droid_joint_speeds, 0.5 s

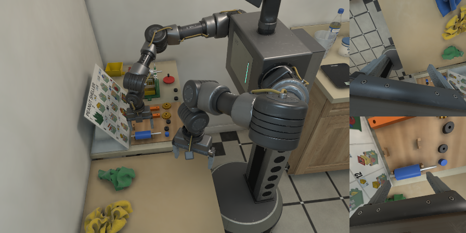R joints 89 2 -116 67 -66 9 72, 581 -70 87, 0 0 -100, -100 6 0, 95. L joints 137 49 -130 132 -69 20 -136, 400 340 313, 1 0 -100, 84 -54 1, 110. Torso joints 844. Base. Camera 508 874 1059, -7 -71 -70, -99 16 -6

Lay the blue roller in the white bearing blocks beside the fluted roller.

[-0.12, -0.04, -0.05, -0.13, 0.07, -0.04, -0.06, 0.14, 0.00, 0.00, 0.00, 0.00, 0.00, 0.00, 0.00, 0.00, 0.000, 0.000, 0.000, 0.000]
